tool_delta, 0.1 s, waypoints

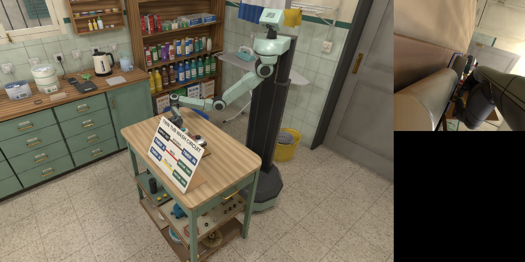R -196 1012 1448, -53 36 -77, 82 -1 -57, 0, tips 22 43 129, 24 66 132, 8 54 76, -13 52 67. Base. Camera 1077, -1 58 81, 100 1 0

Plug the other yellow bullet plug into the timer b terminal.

R500500500500500500501t504524485i506477483m500500500r500500500 B500500500
